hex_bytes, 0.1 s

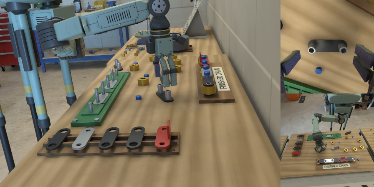R 49 318 1014, 0 100 0, 28 0 -96, 109. Base. Camera 380, -3 33 94, 100 9 0

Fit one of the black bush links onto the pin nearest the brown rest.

80180084E800800800185800800800
